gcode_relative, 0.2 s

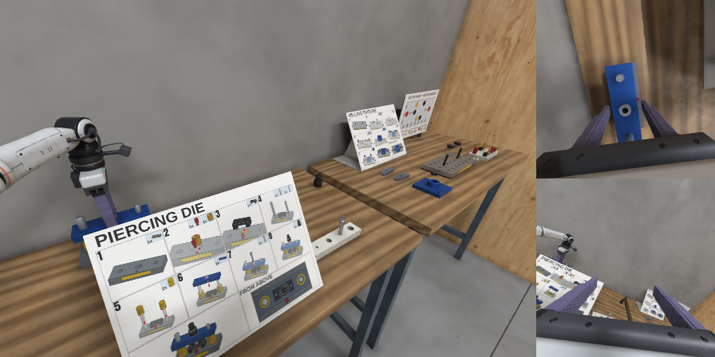R 371 -129 1395, 67 74 -7, 69 -59 42, 128. L 409 686 984, 0 0 -100, -48 -88 0, 72. Base. Head 28 28. Camera 151 43 1398, 78 41 -47, 47 -88 0

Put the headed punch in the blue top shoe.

T2 G91 G1 X0.2 Y-0.1 Z17.2
